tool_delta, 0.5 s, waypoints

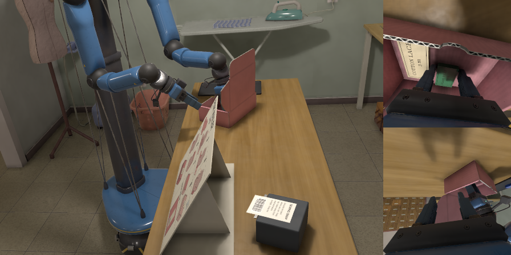R -43 617 1337, 73 67 12, -23 7 97, 52. L 105 730 1482, 20 97 -14, 60 0 80, 55. Base. Camera 749, -5 48 88, 100 10 0

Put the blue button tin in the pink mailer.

R500500500 L507512432500500500500 B500500500
